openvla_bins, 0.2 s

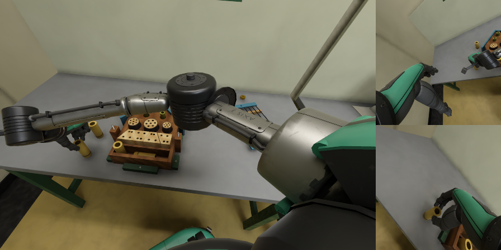R -364 59 497, -5 67 74, -24 -73 64, 23, tips 15 28 124, 24 67 125, 6 66 125, -10 42 56, -22 42 51. L -469 -9 124, -5 67 74, 31 72 -62, 96, tips 15 12 123, 21 -106 124, 4 -106 125, -13 -107 122, -28 -104 102. Base. Head -28 43. Camera 504, 5 -67 -74

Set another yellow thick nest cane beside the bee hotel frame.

129 114 112 128 128 128 22 128 130 128 128 128 128 128 127 128 128 129 128 128 128 128 128 128 128 128 128 128 255 128 128 128 128 128 128 128 128 128 128 128 128 128 128 128 128 128 128 128 128
